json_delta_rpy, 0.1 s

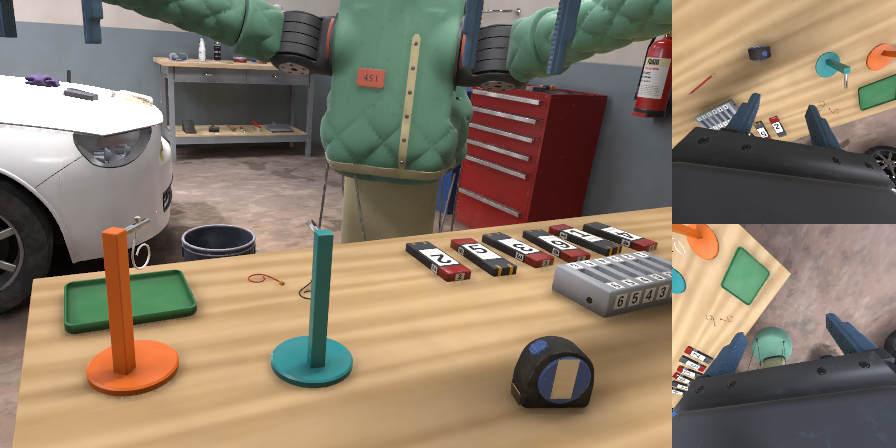R 807 -352 326, 0 0 -100, 0 -100 0, 110. L 889 193 333, 0 0 -100, 0 -100 0, 64. Camera 1415 145 340, -93 -18 -33, -22 97 6

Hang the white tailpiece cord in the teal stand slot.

{"right": {"position": {"x": -0.2, "y": 0.4, "z": 0.3}}, "left": {"position": {"x": 5.3, "y": -19.8, "z": -7.0}, "rotation": {"roll": 0.3, "pitch": -0.9, "yaw": -0.5}, "grip": 0.24}}
